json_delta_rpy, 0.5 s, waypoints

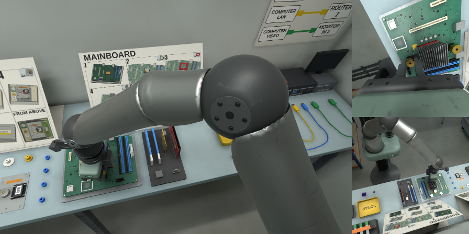R 440 372 51, 0 1 -100, 97 -23 0, 21. Base. Camera 135 258 668, 60 -20 -78, -24 -97 6

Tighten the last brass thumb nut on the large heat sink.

{"arm": {"position": {"x": -0.9, "y": -0.3, "z": 0.0}, "rotation": {"roll": -0.1, "pitch": 0.1, "yaw": -61.3}, "grip": 0.13}, "base": {"forward": -0.2, "left": 0.0, "turn_left": 0.0}}
